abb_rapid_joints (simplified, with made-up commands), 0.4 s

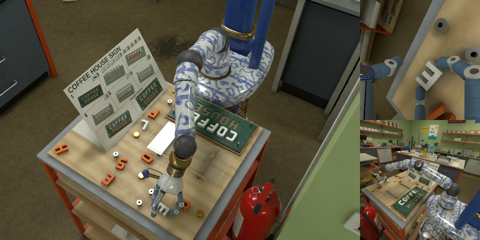R joints -4 63 35 53 -59 46 -130, 793 194 41, 58 -2 -82, -82 5 -58, 64, tips 0 -40 147, 35 20 146, -34 20 147. Torso joints 484. Base. Camera 1211 525 1209, -53 -32 -79, -54 84 1
MoveAbsJ [-4.1,62.5,35.0,52.6,-59.4,45.9,-129.9], v10, fine, tool0;
g_MoveTo 64.2;
Set_thumb [0.0,-40.1,146.8];
Set_index [34.8,20.2,146.4];
Set_middle [-34.4,20.3,146.7];
Set_torso [484.1];
Set_base [0.0,0.0,0.0];

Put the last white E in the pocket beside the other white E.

MoveAbsJ [-4.1,62.6,35.1,52.5,-59.4,45.9,-129.9], v10, fine, tool0;
g_MoveTo 53.0;
Set_thumb [0.0,-39.7,146.9];
Set_index [27.8,16.2,146.4];
Set_middle [-27.4,16.3,146.7];
Set_base [0.0,0.1,0.0];
